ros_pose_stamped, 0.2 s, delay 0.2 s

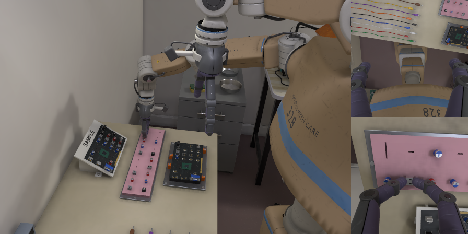R 445 -521 32, 0 0 -100, 21 98 0, 8, tips 0 -12 146, 0 12 146. L 347 8 470, 0 0 -100, 0 -100 0, 126, tips 0 75 146, 0 -74 147. Base. Camera 493 626 848, -12 -83 -54, -99 11 6
right_pose: {position: {x: 0.4452, y: -0.5214, z: 0.0315}, orientation: {x: -0.104, y: -0.995, z: 0.000, w: 0.001}}
right_gripper: {position: 0.0077}
right_thumb: {thumb_x: 0.0000, thumb_y: -0.0125, thumb_z: 0.1455}
right_index: {index_x: 0.0000, index_y: 0.0118, index_z: 0.1458}
left_pose: {position: {x: 0.3469, y: 0.0083, z: 0.4701}, orientation: {x: -1.000, y: 0.000, z: 0.001, w: 0.002}}
left_gripper: {position: 0.1261}
left_thumb: {thumb_x: 0.0000, thumb_y: 0.0746, thumb_z: 0.1460}
left_index: {index_x: 0.0000, index_y: -0.0741, index_z: 0.1465}
base: {forward: 0.0000, left: 0.0000, turn_left: 0.000}

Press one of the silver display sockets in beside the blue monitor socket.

right_pose: {position: {x: 0.4395, y: -0.5080, z: 0.0559}, orientation: {x: -0.104, y: -0.995, z: -0.001, w: 0.001}}
right_gripper: {position: 0.0000}
right_thumb: {thumb_x: 0.0000, thumb_y: -0.0042, thumb_z: 0.1422}
right_index: {index_x: 0.0000, index_y: 0.0001, index_z: 0.1408}
left_pose: {position: {x: 0.3470, y: 0.0083, z: 0.4702}, orientation: {x: -1.000, y: 0.000, z: 0.002, w: 0.002}}
